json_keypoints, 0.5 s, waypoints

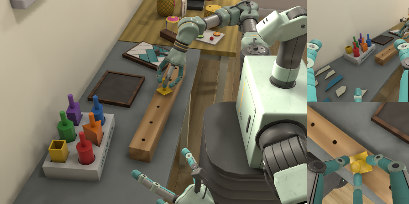R 344 -375 113, 36 32 -88, -8 -93 -37, 37, tips 0 -27 147, 23 13 147, -23 13 146. L 343 261 302, 63 -77 -14, -69 -63 35, 142, tips 0 82 147, 71 -41 147, -71 -41 147. Base. Camera 332 760 943, 4 -77 -64, -100 -4 -2
{"right": {"points": [300.3, -412.6, 217.7, 346.4, -348.0, 123.3, 341.6, -401.1, 102.1], "thumb": [0.0, -26.6, 146.7], "index": [23.2, 13.0, 146.6], "middle": [-23.4, 13.2, 146.5]}, "left": {"points": [268.2, 352.4, 319.0, 287.5, 209.4, 330.3, 399.4, 311.7, 272.9], "thumb": [0.0, 82.0, 146.6], "index": [71.1, -41.1, 146.5], "middle": [-71.1, -41.0, 146.5]}, "base": [0.0, 0.0, 0.000]}

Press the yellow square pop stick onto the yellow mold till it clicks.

{"right": {"points": [302.2, -410.9, 209.5, 348.5, -346.7, 115.1, 343.8, -398.4, 94.2], "thumb": [0.0, -24.6, 146.7], "index": [21.1, 12.0, 146.7], "middle": [-21.4, 12.3, 146.5]}, "left": {"points": [268.2, 352.3, 318.8, 287.5, 209.2, 330.2, 399.4, 311.6, 273.0]}, "base": [0.1, 0.0, 0.000]}
